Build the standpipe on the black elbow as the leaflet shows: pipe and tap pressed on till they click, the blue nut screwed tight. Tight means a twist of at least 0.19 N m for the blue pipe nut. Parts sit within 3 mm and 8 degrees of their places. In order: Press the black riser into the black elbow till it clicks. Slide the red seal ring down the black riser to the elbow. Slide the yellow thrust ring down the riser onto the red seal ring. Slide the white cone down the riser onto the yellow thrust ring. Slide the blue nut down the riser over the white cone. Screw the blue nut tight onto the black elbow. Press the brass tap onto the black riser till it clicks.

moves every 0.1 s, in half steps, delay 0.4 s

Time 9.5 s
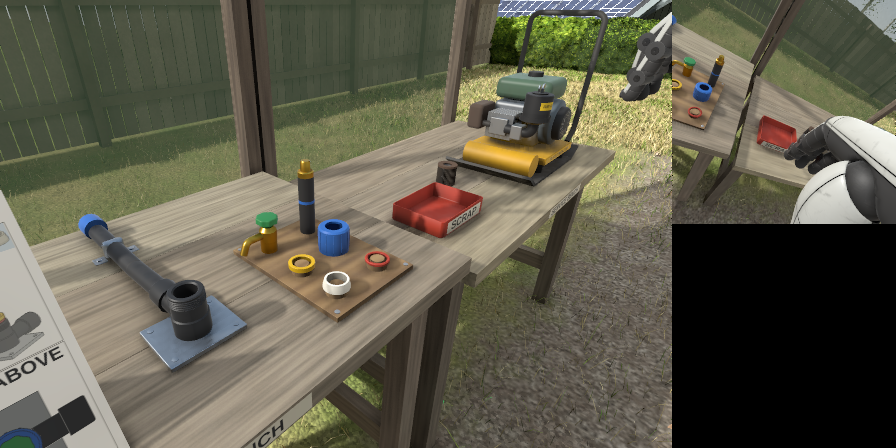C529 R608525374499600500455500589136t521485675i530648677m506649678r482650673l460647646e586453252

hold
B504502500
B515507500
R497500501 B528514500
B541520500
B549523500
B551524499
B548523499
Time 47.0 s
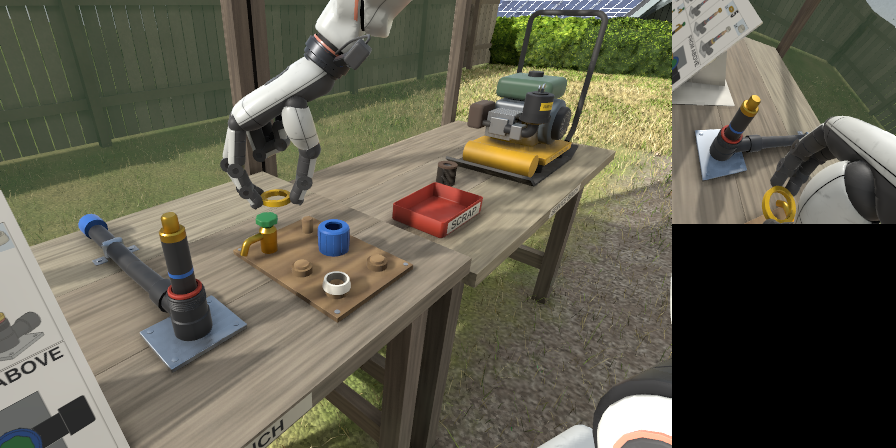C529 R474561387500600500400500501038t522536676i534594678m509596678r485561579l469559572e549470302

R437478437499496502500
R443490442
R455498454499498502500
R470502470
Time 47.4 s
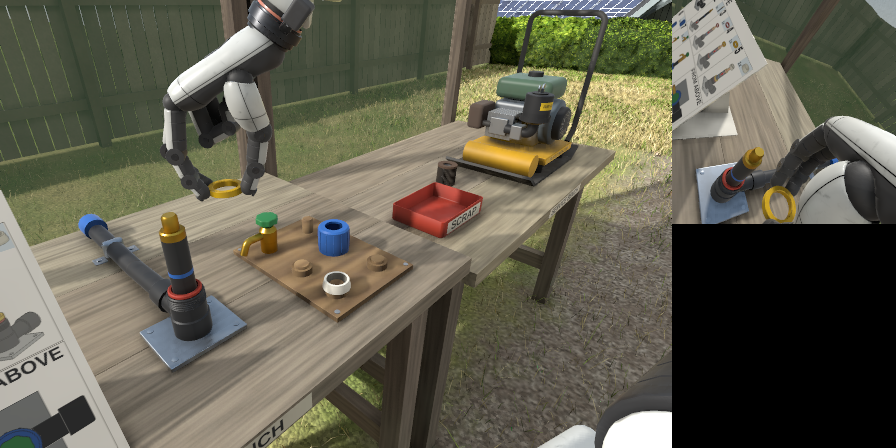C529 R459552373501600500400501498038t522536676i534594678m509596678r485561579l469559572e550469296

R487502485
hold
hold
R502498501
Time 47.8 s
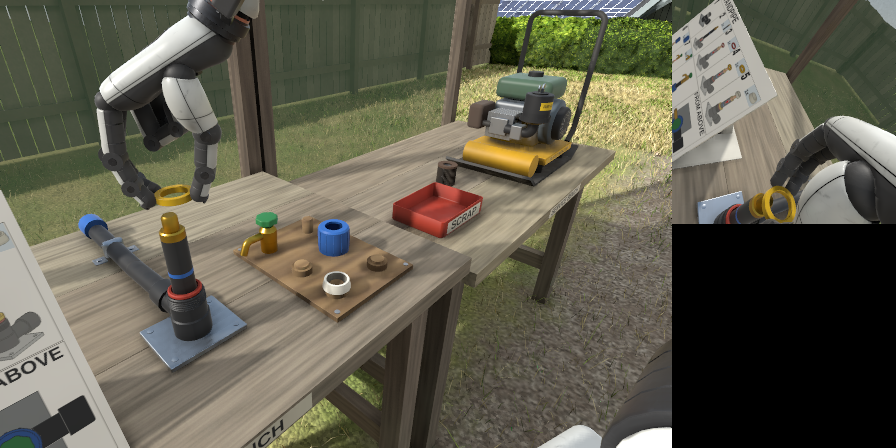C529 R449550363501600500400501496038t522536676i534594678m509596678r485561579l469559572e549469293

R502502501
R500514500
R501528498501500503500
R501534498
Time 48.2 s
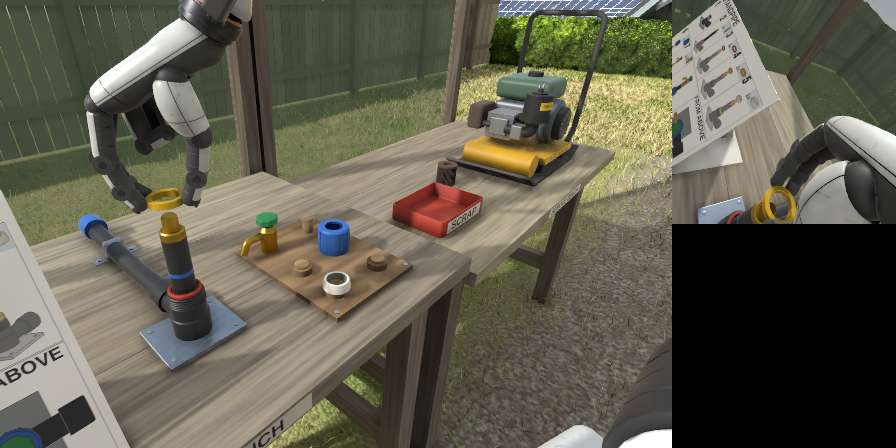C529 R447550361500600500400500496038t522536676i534594678m509596678r485561579l469559572e549469293

R503534499499498502500
R503522499500494500500
R503512499500488500500
R503504499500478500500
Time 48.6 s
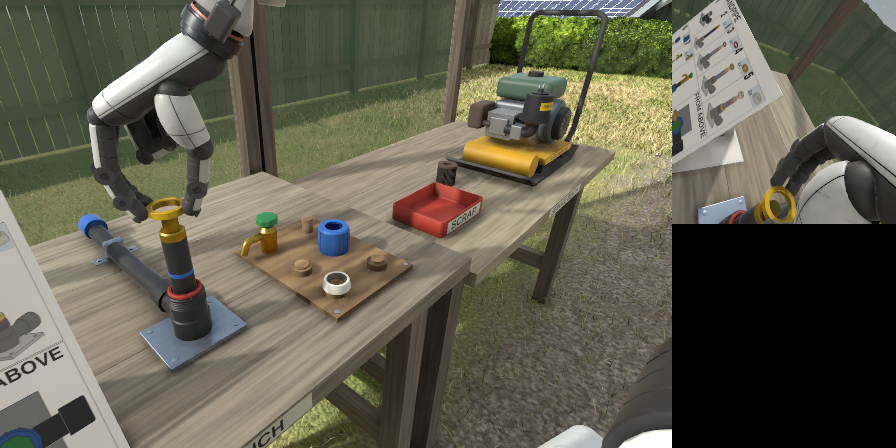C529 R446554361499600500400499496038t522536676i534594678m509596678r485561579l469559572e549469293

R502506501500470500500
R502506501500466500500
R503506499500464500500
R503506499500464500500
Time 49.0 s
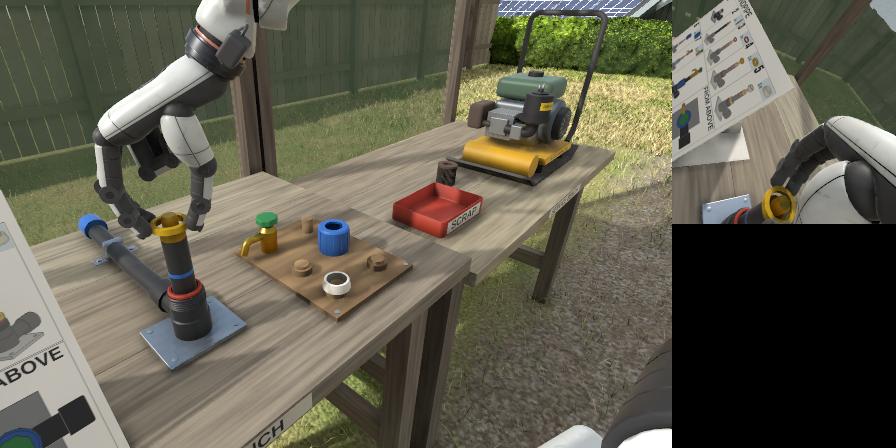C529 R446559361499600500401499490038t522536676i534594678m509596678r485561579l469559572e547469295

R502508501500468500500t499512498m500494498
R502518501498480499500
R503530499498490499500
R501546498
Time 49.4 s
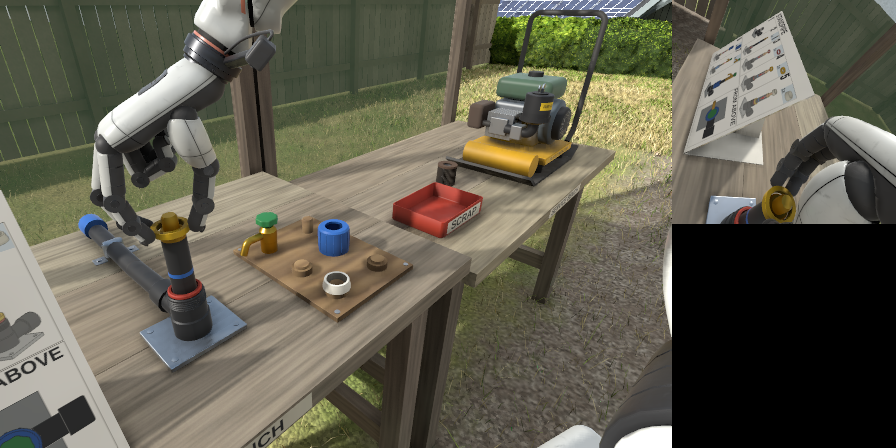C529 R446561361499600501407499464038t522536676i534594678m509596678r485561579l469559572e543471301

R501556498500498500500
R503560499500496500500
R503556499499496502500
R502546501500496500500
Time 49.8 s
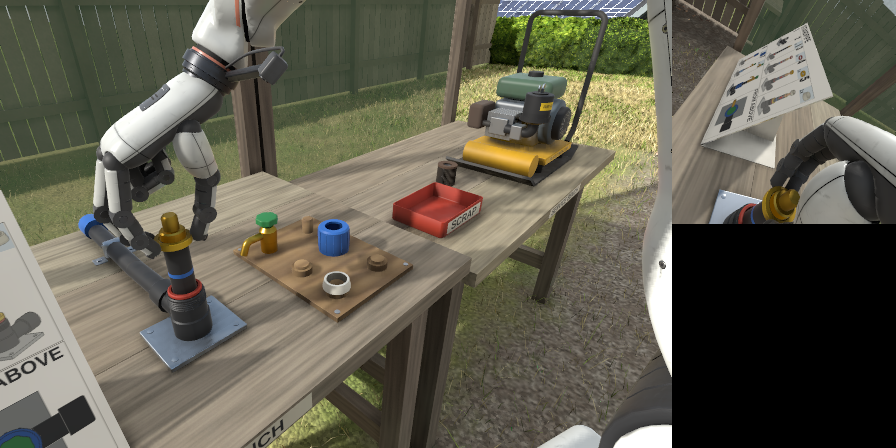C529 R446565361499600500412499452038t521535676i534594678m509596678r485561579l469559572e538473306

R501532498
R501516498
hold
R503498499
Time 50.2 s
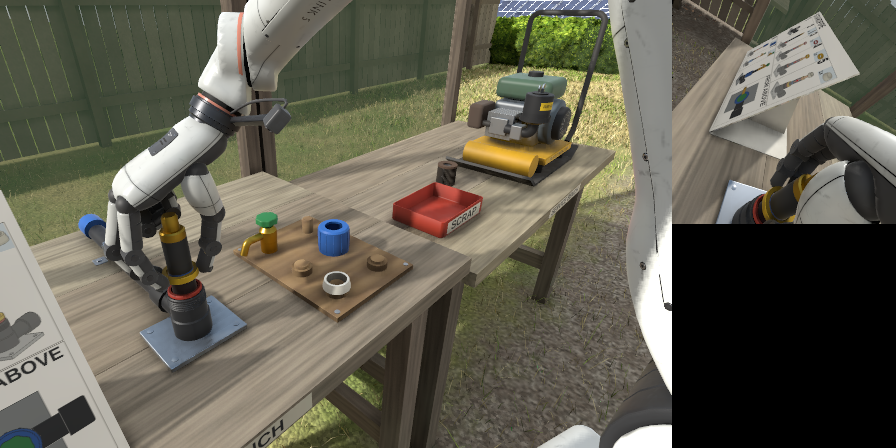C529 R446579361499600499414499449038t521535676i534594678m509596678r485561579l469559572e535475310

hold
Rt501509498i500496499m500496499
Rt500503500i500499500m500498500
R503500499t500499500i500501500m500501500
Rt500499500i500501500m500501500
